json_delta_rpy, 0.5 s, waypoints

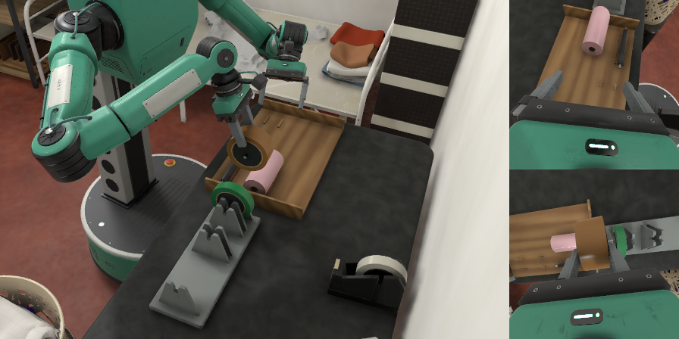R 548 -220 245, 33 6 -94, 19 -98 0, 51. L 488 79 139, 23 -69 -68, -97 -23 -9, 110. Camera 1030 -1030 992, -36 64 -67, 86 51 3

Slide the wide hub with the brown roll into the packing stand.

{"right": {"position": {"x": 0.3, "y": -128.8, "z": -15.2}, "rotation": {"roll": -0.4, "pitch": 1.0, "yaw": -1.4}, "grip": 0.38}, "left": {"position": {"x": -28.2, "y": -59.6, "z": -19.6}, "rotation": {"roll": 23.8, "pitch": 4.9, "yaw": 0.8}}}
